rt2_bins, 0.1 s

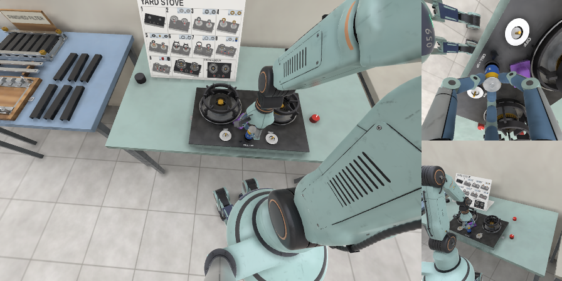R 261 -51 123, 0 0 -100, 95 -32 0, 27, tips 0 -21 145, 19 11 146, -19 11 146. Base. Head -17 66. Camera 32 192 664, 39 -12 -91, -30 -96 0

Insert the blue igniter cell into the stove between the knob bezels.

0 128 128 126 128 128 128 233 128 128 128 128 128 128 128 128 128 128 128 128 128 128
